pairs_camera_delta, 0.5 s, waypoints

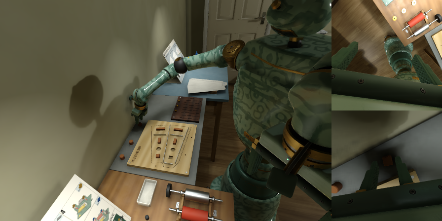R -171 62 1130, -15 71 69, 47 -57 68, 34. L 202 147 309, 8 79 60, -43 -52 74, 110. Base. Camera 762, -8 -79 -60

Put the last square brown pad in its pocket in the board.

R: position x=+2 y=+17 z=+14 rotation rx=+0.0 ry=-0.4 rz=-0.3 | L: position x=+0 y=+0 z=+0
